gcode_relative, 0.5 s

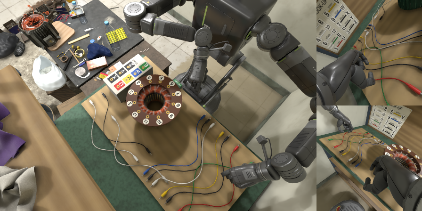R 303 151 153, -11 32 -94, 94 34 0, 14, tips 17 26 107, 17 68 108, 6 44 74, -10 40 66, -22 39 60. L 477 497 80, 0 0 -100, -90 44 0, 14, tips 17 -26 106, 17 -68 108, 6 -43 74, -10 -40 66, -22 -39 60. Base. Camera 688 290 832, -23 -29 -93, -74 67 -2

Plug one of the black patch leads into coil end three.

T1 G91 G1 X0.3 Y-0.1 Z-0.1 A0.0 B0.0 C0.0 S14.2
T2 G91 G1 X10.8 Y-9.4 Z-0.8 A0.2 B0.1 C-16.8 S14.4
